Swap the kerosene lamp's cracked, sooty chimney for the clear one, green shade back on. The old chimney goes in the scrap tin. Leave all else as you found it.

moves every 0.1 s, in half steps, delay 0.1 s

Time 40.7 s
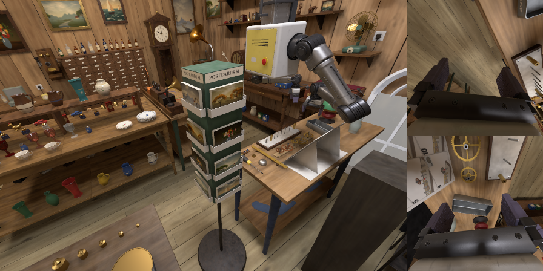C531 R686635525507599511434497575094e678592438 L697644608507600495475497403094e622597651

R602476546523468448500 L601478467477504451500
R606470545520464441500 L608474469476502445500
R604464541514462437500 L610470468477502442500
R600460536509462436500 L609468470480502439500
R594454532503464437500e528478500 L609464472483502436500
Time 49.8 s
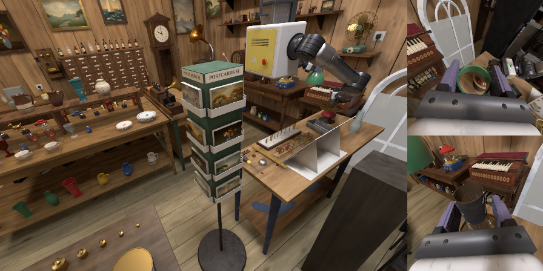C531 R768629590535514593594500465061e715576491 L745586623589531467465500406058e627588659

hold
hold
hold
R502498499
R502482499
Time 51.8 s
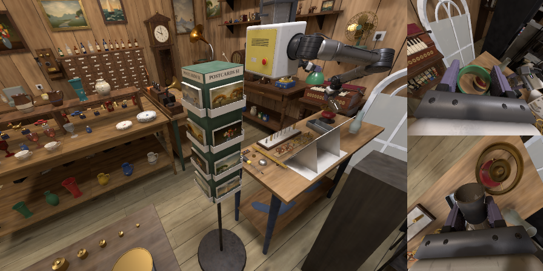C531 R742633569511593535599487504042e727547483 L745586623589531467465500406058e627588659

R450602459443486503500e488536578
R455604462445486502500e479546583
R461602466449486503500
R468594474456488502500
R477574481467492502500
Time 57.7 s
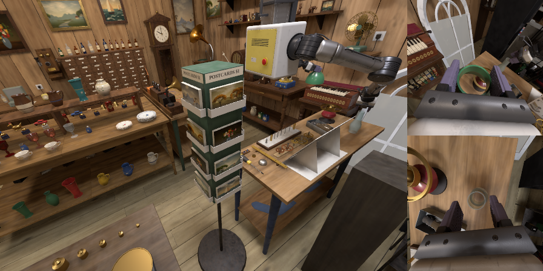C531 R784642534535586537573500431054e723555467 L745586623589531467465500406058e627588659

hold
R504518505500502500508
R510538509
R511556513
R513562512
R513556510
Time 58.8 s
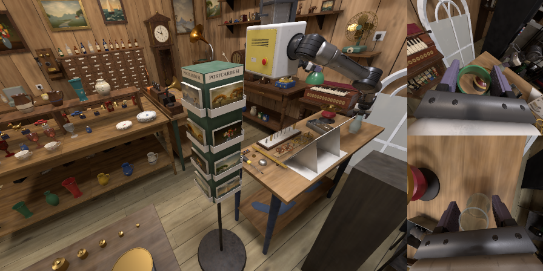C531 R788657537535586537572500431062e719569481 L745586623589531467465500406058e627588659

R501500502500500500470
hold
hold
hold
hold
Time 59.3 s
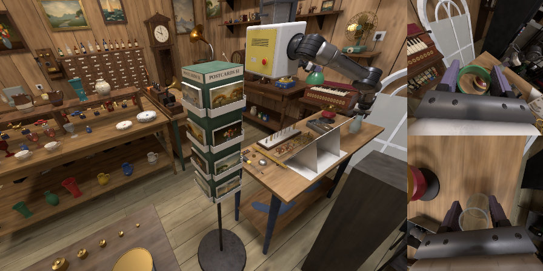C531 R788657537535586537572500431046e719569481 L745586623589531467465500406058e627588659

hold
R502496499
R501478502500498500500
R501456504
R498432507500494500500
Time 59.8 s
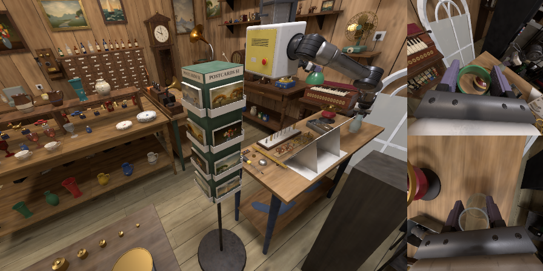C531 R788655537535586537573500431041e719568480 L745586623589531467465500406058e627588659

R495414510500492500500
R493400516500488500500
R493394520500488500500e518428465
R489394532500486500500e517430478
R483402545500486500500
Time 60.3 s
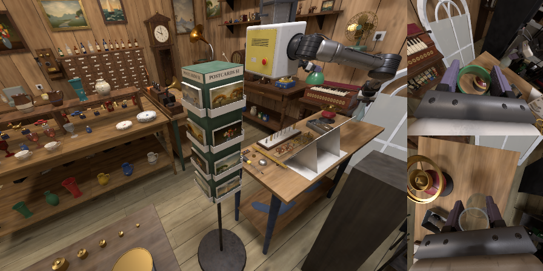C531 R786631541532586540578499438041e724552471 L745586623589531467465500406058e627588659

R474420566501484502500
R468440583501482502500
R463466598500482500500
R463484603502486499500
R461500603502486499500
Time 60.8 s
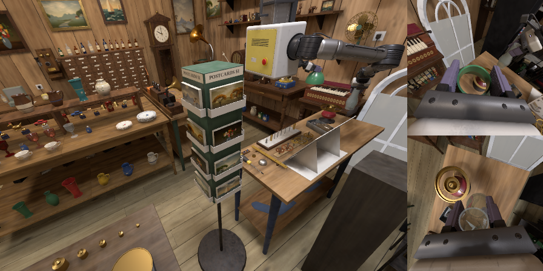C531 R779616560526586544586500449041e728542475 L745586623589531467465500406058e627588659

R461506603500486500500
R462510596500488500500e499508580
R467512586500492500500
R476514565
R484516547500498500500
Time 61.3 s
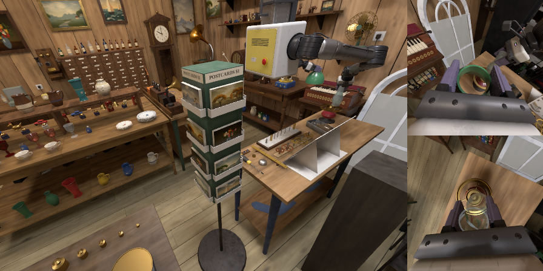C531 R770618585522586547591500458041e728544494 L745586623589531467465500406058e627587659

R492510524
hold
hold
hold
hold
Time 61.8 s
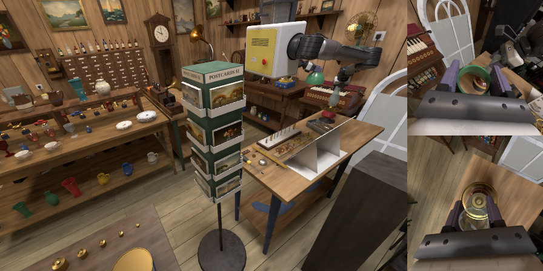C531 R768620589521586547591500459041e727547500 L745586623589531467465500406058e627587659

hold
hold
R502498499
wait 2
R501510502
R503522501502500499500
R501528502
R500524500
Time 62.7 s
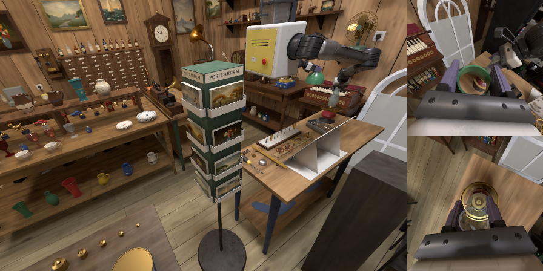C531 R769622589521585547591500459041e726548501 L745586623589531467465500406058e627587659

R500524500
R502522499
R503514501
R503504501
hold
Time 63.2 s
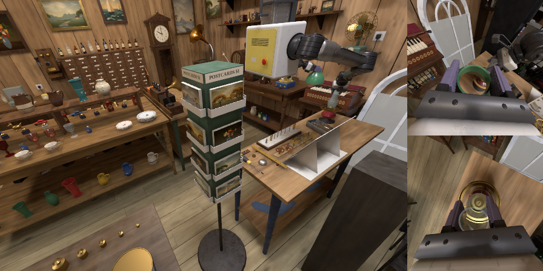C531 R768627589521585547591501459041e725552502 L745586623589531467465500406058e627587659

hold
R503500501499500498523
hold
hold
hold
hold
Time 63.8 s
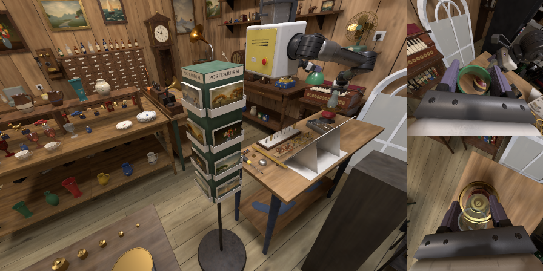C531 R769627589522586547591500459058e725552503 L745586623589531467465500406058e627587659

hold
R498490494
R493472483
R488454468 L505500491
R481442452 L517500476
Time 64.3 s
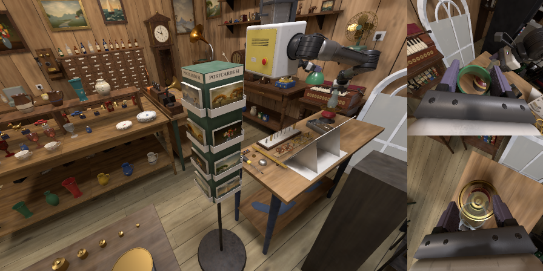C531 R768624587522585547591500459064e726550500 L745586623589531467465500406058e627587659

R471450432 L530500456
R462468414 L539500442
R456488403 L547500428e554514447
R454496400e492482396 L551502422e560510440
R458500405e486486403 L554500419
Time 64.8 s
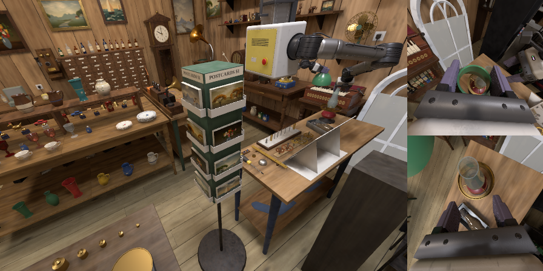C531 R759615567522585547591499458064e728541478 L754586610589531467465500406058e636590650

R461500410e481492413 L555500416
R465502426e480496426 L553502421
R473500442e483496445 L547500428
R484502465e488498464 L538502442
R492500486e495500487 L529500454
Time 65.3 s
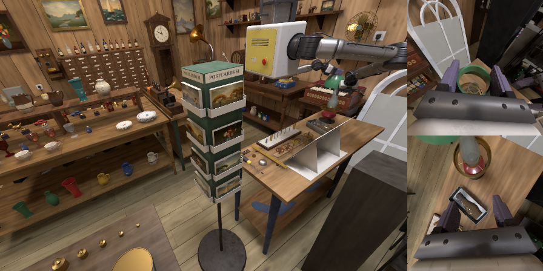C531 R750615548522585547591500459064e724538457 L768587590589531467465500406058e650591633

Re500500500 L520498473
R501500502 L508498488
hold
hold
hold
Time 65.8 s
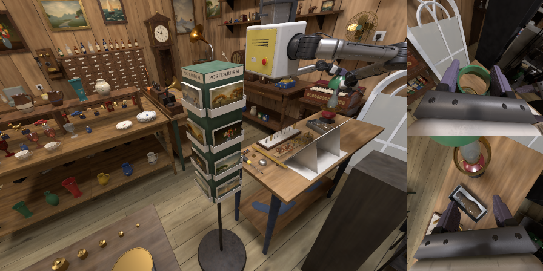C531 R750615547522586547591500459064e723538455 L771587585589531467465500406058e655590627

R502500499500500500530 L501520502
R500500500 L501544502
L500570500
L500582500
L500594500
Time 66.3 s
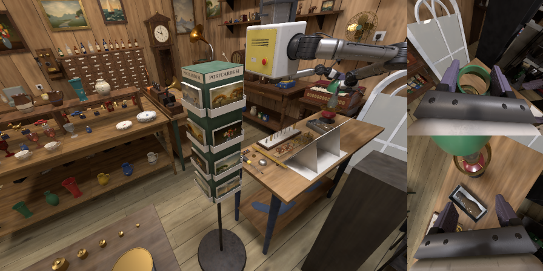C531 R750615547522586547591500459078e723538455 L771597585589531467465500406058e653592626

L498596501
L498590501
L501584502
L501576502
L500568500
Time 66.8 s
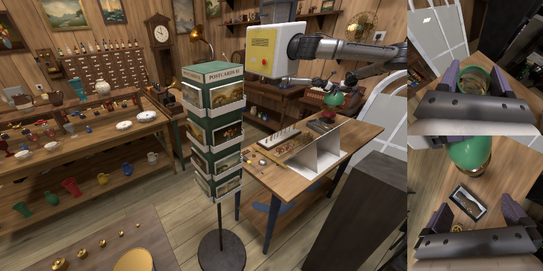C531 R750615547522586547591500459094e723538455 L771620585589530467465500406058e652594623

L500552500
L500538500
L500528500
L500522500
L501514502498500501500
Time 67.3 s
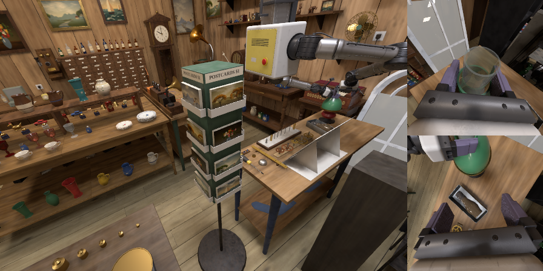C531 R750615547522586547591500459094e723538455 L771632585589531467465500406058e655592622

hold
hold
hold
L500502500501500502536
hold
hold
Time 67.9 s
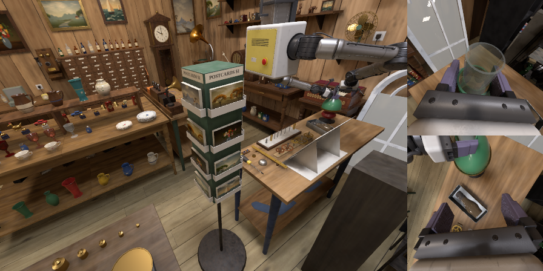C531 R750615547522586547591500459094e723538455 L771633585589531467465500406058e656591622

hold
hold
hold
hold
hold
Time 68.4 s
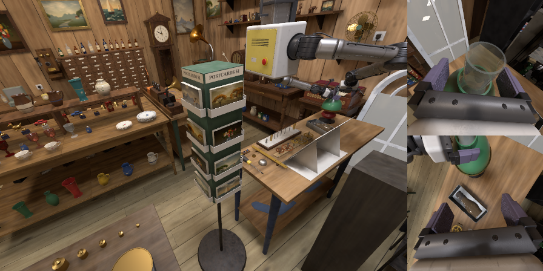C531 R750615547522586547591500459094e723538455 L771633585589531467465500406094e656591622

L496498500
L479494506
L455492516
L428488526
L412480532e397552538
L406476535e397542545
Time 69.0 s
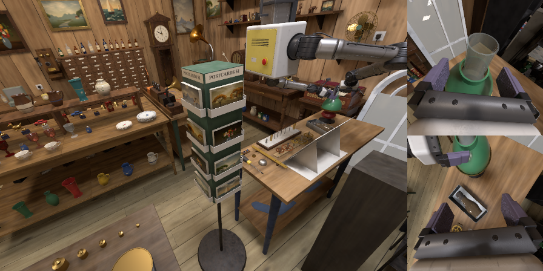C531 R750615547522586547591500459094e723538455 L763632588589532467465500406094e645599625

L412478534499500498500
L428482526
L449486518
L473492508
hold
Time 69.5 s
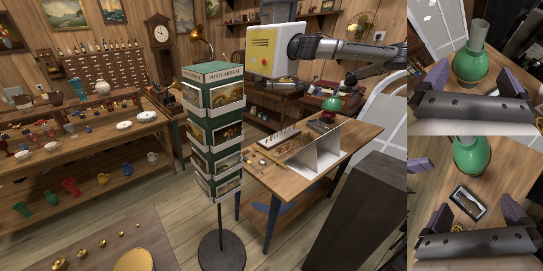C531 R750615547522586547591500459094e723538455 L743626595589531467466500406094e623606633

L499500498
hold
R500500500
hold
hold
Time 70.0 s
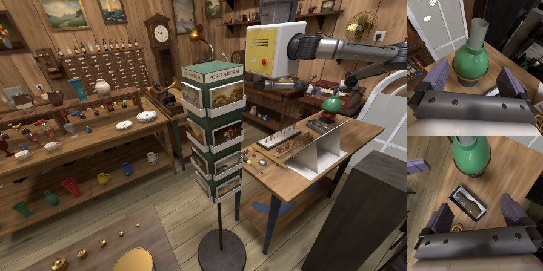C531 R750615547522586547591500459094e723538455 L742626596589531467466500406094e622607634

hold
hold
hold
hold
hold
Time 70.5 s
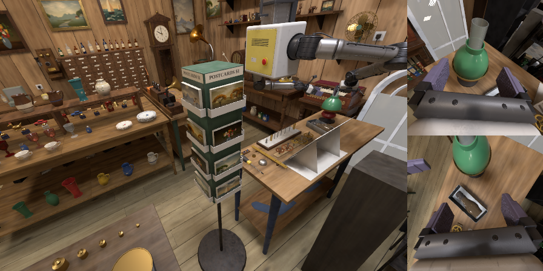C531 R750615547522586547591500459094e723538455 L742626596589531467465500406094e622607634

done
